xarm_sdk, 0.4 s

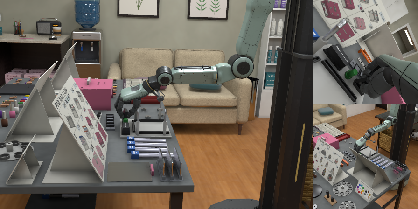R 657 -50 56, 22 -34 -91, 98 11 19, 10, tips 19 41 148, 30 70 149, 8 70 150, -13 52 68. Base. Camera 676 1608 577, -10 -96 -27, -100 9 4
arm.set_servo_cartesian([656.7, -49.6, 55.6, 168.3, 21.0, 92.4])
arm.set_gripper_position(73)
arm.move_thumb(18.5, 40.7, 148.3)
arm.move_index(30.1, 69.7, 149.5)
arm.move_middle(7.9, 69.8, 149.8)
arm.move_ring(-13.4, 51.6, 67.6)
base.move(0.0, 0.0, 0.0)

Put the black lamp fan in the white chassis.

arm.set_servo_cartesian([656.7, -49.6, 53.5, 168.5, 21.2, 92.4])
arm.set_gripper_position(93)
arm.move_thumb(18.2, 39.1, 148.0)
arm.move_index(29.9, 71.3, 149.1)
arm.move_middle(7.4, 70.3, 149.8)
arm.move_ring(-13.4, 51.6, 67.7)
